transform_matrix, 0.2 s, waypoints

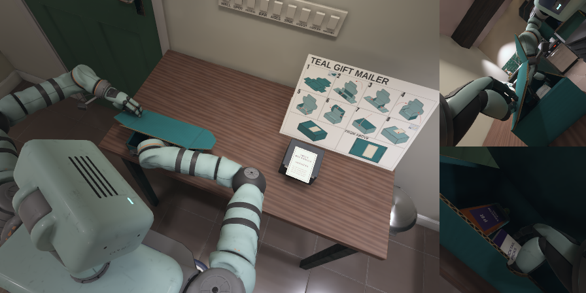R 464 95 814, 1 1 -100, 100 -1 1, 61, tips 11 2 104, 18 75 106, 3 77 105. L 511 244 910, 3 -55 -84, -3 83 -55, 0, tips 11 -44 98, 18 -55 106, 3 -51 105. Base. Camera 91 -223 1686, 46 17 -87, 38 -93 2
right matrix: 0.005 1.000 0.012 0.464 1.000 -0.006 0.010 0.095 0.010 0.012 -1.000 0.814; gripper: 0.061; thumb: 0.011 0.002 0.104; index: 0.018 0.075 0.106; middle: 0.003 0.077 0.105
left matrix: -0.999 -0.032 0.027 0.511 -0.042 0.834 -0.550 0.244 -0.005 -0.550 -0.835 0.910; gripper: 0.000; thumb: 0.011 -0.044 0.098; index: 0.018 -0.055 0.106; middle: 0.003 -0.051 0.105
base: 0.000 0.000 0.000

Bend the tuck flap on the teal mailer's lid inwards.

right matrix: 0.005 1.000 0.001 0.465 1.000 -0.005 0.007 0.096 0.007 0.001 -1.000 0.805; gripper: 0.059; thumb: 0.013 0.004 0.105; index: 0.018 0.076 0.106; middle: 0.003 0.076 0.105
left matrix: -0.999 -0.031 0.020 0.510 -0.037 0.845 -0.534 0.244 0.000 -0.534 -0.845 0.878; gripper: 0.022; thumb: 0.014 -0.018 0.105; index: 0.018 -0.055 0.105; middle: 0.003 -0.052 0.105
